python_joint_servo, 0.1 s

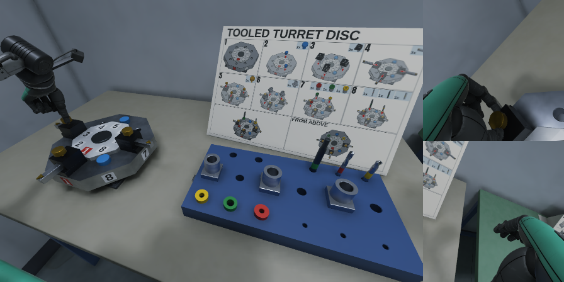R joints 115 87 -56 118 84 -112 48, 373 -401 306, 0 1 -100, 90 -43 0, 96, tips 15 -12 123, 21 106 124, 4 106 125, -13 107 122, -28 104 102. L joints 117 86 -101 88 55 -88 75, 472 624 100, 0 0 -100, -26 -96 0, 12, tips 10 -26 124, 19 -62 125, 7 -44 68, -10 -42 61, -22 -41 56. Torso joints 220. Base. Head 17 32. Camera 153 26 385, 72 25 -65, 29 -96 -5
right.servo_j([2.015, 1.525, -0.977, 2.064, 1.465, -1.956, 0.842])
right.gripper.move(0.096)
right.move_thumb(0.015, -0.012, 0.123)
right.move_index(0.021, 0.106, 0.124)
right.move_middle(0.004, 0.106, 0.125)
right.move_ring(-0.013, 0.107, 0.122)
right.move_little(-0.028, 0.104, 0.102)
left.servo_j([2.037, 1.496, -1.755, 1.534, 0.964, -1.536, 1.310])
left.gripper.move(0.012)
left.move_thumb(0.010, -0.026, 0.124)
left.move_index(0.019, -0.062, 0.125)
left.move_middle(0.007, -0.044, 0.068)
left.move_ring(-0.010, -0.042, 0.061)
left.move_little(-0.022, -0.041, 0.056)
torso.move(0.220)
base.move(0.000, 0.000, 0.000)
head.move(0.300, 0.555)

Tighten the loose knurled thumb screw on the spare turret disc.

right.servo_j([2.015, 1.524, -0.977, 2.064, 1.465, -1.956, 0.843])
left.servo_j([2.037, 1.496, -1.755, 1.532, 0.965, -1.535, 1.308])
left.gripper.move(0.000)
left.move_thumb(0.008, -0.043, 0.122)
left.move_index(0.023, -0.049, 0.122)
left.move_middle(0.007, -0.045, 0.068)
left.move_little(-0.021, -0.041, 0.056)
